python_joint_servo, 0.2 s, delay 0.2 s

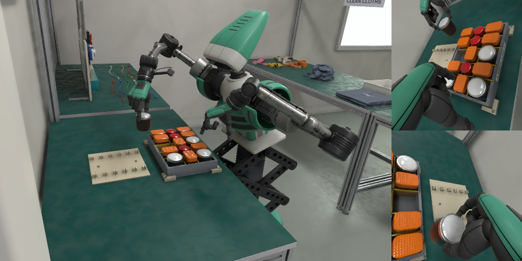R joints 149 42 -117 111 110 -47 13, 524 -44 152, 1 -1 -100, 65 76 -1, 36, tips 15 11 124, 15 79 125, 7 45 63, -10 43 56, -22 42 51. L joints 141 104 -91 144 115 -78 -4, 343 233 157, 1 0 -100, -65 76 -1, 63, tips 15 6 125, 15 -100 126, 6 -44 74, -10 -40 66, -22 -39 59. Torso joints 125. Camera 864 1050 590, -43 -81 -40, -89 45 5
right.servo_j([2.598, 0.739, -2.046, 1.932, 1.923, -0.826, 0.233])
right.gripper.move(0.036)
right.move_thumb(0.015, 0.011, 0.124)
right.move_index(0.015, 0.079, 0.125)
right.move_middle(0.007, 0.045, 0.063)
right.move_ring(-0.010, 0.043, 0.056)
right.move_little(-0.022, 0.042, 0.051)
left.servo_j([2.459, 1.809, -1.584, 2.511, 2.013, -1.353, -0.073])
left.gripper.move(0.063)
left.move_thumb(0.015, 0.006, 0.125)
left.move_index(0.015, -0.100, 0.126)
left.move_middle(0.006, -0.044, 0.074)
left.move_ring(-0.010, -0.040, 0.066)
left.move_little(-0.022, -0.039, 0.059)
torso.move(0.125)

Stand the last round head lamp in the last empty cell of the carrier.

right.servo_j([2.651, 0.482, -1.989, 2.005, 1.741, -0.813, 0.797])
right.gripper.move(0.021)
right.move_thumb(0.015, 0.023, 0.124)
right.move_index(0.016, 0.068, 0.125)
right.move_ring(-0.011, 0.043, 0.055)
right.move_little(-0.021, 0.041, 0.051)
left.servo_j([2.553, 2.031, -1.524, 2.455, 2.139, -1.596, -0.266])
left.gripper.move(0.062)
left.move_ring(-0.010, -0.040, 0.065)
left.move_little(-0.021, -0.040, 0.058)
